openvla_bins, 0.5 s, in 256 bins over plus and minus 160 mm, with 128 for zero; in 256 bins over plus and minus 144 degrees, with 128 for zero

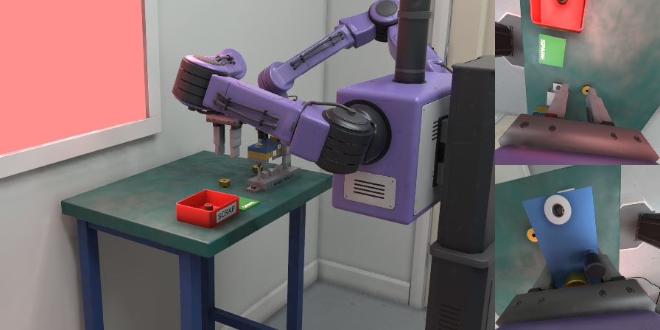R 73 -20 1707, 0 96 29, 83 16 -53, 61. L -51 -35 1605, -1 96 29, -83 -16 53, 36. Base. Camera 538, 1 -96 -29

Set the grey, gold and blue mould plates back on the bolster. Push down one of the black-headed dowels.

128 130 130 128 128 128 137 128 128 129 128 128 128 97 128 128 128
